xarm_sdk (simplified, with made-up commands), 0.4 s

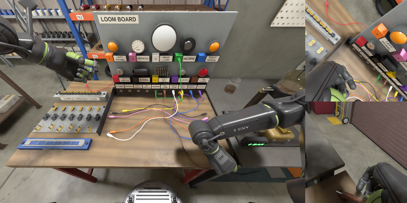R 244 -285 19, 24 -30 -92, -82 -57 -3, 10, tips 17 29 106, 18 64 107, 6 44 74, -10 40 66, -22 39 59. L 454 186 318, 19 -89 -42, -54 -45 71, 10, tips 18 -29 106, 17 -65 108, 7 -44 74, -10 -40 66, -22 -39 59. Base. Head 0 47. Camera 102 1 531, 68 0 -73, 0 -100 0
right.set_servo_cartesian([244.0, -285.0, 18.7, -178.4, -22.6, -55.7])
right.set_gripper_position(88)
right.move_thumb(17.0, 29.2, 106.0)
right.move_index(17.7, 64.4, 106.9)
right.move_middle(6.1, 43.9, 73.7)
right.move_ring(-9.6, 39.8, 65.9)
right.move_little(-21.8, 39.0, 59.4)
left.set_servo_cartesian([453.6, 185.8, 317.5, 120.5, -34.7, -6.4])
left.set_gripper_position(92)
left.move_thumb(17.6, -29.0, 106.4)
left.move_index(17.5, -65.1, 107.6)
left.move_middle(6.6, -43.7, 74.0)
left.move_ring(-9.8, -40.4, 65.9)
left.move_little(-21.6, -38.6, 59.4)
base.move(0.0, 0.0, 0.0)
head.move(0.0, 47.1)

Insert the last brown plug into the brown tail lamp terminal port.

right.set_servo_cartesian([242.1, -284.9, 17.7, -179.2, -22.7, -54.8])
right.set_gripper_position(100)
right.move_thumb(17.0, 28.5, 106.4)
right.move_index(17.7, 65.4, 107.9)
right.move_middle(6.1, 44.0, 74.1)
right.move_ring(-9.6, 39.6, 66.0)
right.move_little(-20.8, 39.0, 59.4)
left.set_servo_cartesian([453.7, 186.0, 317.5, 120.4, -34.7, -6.3])
left.set_gripper_position(93)
left.move_index(17.2, -65.4, 107.6)
left.move_middle(6.6, -43.7, 74.1)
left.move_ring(-9.8, -40.4, 65.7)
left.move_little(-21.2, -38.9, 59.5)
base.move(0.0, 0.1, 0.0)
head.move(0.1, 47.1)
